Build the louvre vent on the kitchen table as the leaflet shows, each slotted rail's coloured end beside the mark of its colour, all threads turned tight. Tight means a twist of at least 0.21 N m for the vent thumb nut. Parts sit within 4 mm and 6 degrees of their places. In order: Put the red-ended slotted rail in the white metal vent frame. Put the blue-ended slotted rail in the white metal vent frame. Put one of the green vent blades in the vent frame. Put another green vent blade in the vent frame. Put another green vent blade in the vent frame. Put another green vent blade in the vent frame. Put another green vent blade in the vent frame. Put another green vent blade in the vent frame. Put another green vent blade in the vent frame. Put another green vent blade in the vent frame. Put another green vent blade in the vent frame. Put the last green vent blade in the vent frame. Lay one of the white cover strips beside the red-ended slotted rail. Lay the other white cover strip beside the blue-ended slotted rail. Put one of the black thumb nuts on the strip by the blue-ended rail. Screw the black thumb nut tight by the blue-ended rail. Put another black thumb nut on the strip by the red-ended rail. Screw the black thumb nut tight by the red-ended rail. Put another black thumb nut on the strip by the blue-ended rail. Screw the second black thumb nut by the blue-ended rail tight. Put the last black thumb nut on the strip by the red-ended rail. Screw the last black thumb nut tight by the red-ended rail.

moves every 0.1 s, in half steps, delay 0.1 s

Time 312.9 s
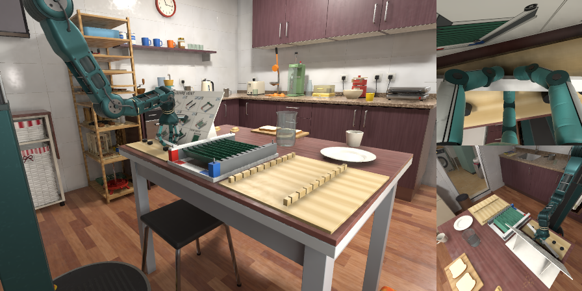C515 R439572542497600493503493400023t500483649i514508649m477514652e399519477

R496434491506492501500m515491493
R500422480508492501500t500503499i493496497m517490492
R512422466508492501500t500504499i492495496m519489491
R539446442t500506498i490494495m521488490
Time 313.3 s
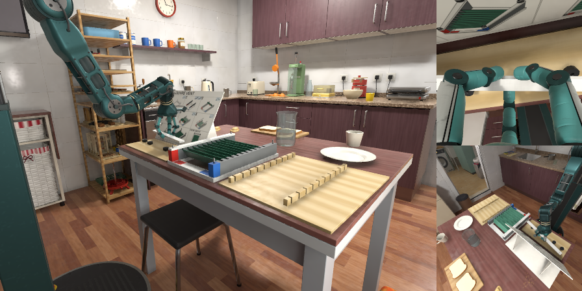C515 R438559540498600496507497400024t500483649i514508649m477514653e399519476

R563472424
R576490411498502501500
R580494409500504500500m520488490
R577496409500506500500
